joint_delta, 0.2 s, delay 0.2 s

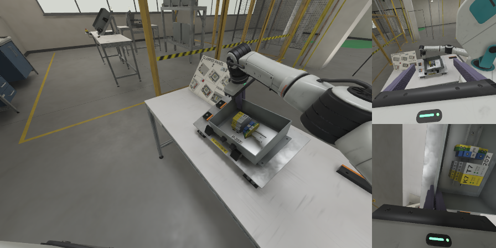R joints 92 2 -84 34 -118 91 -12, 696 -178 196, 27 -33 -91, -62 66 -42, 3. L joints 34 84 57 125 -39 84 22, 206 223 583, 58 -76 -29, -79 -62 3, 128. Torso joints 391. Base. Camera 153 12 546, 72 11 -68, 15 -99 0

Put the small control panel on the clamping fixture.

R501501499500501500499514 L501501501500501500501500 B500500500
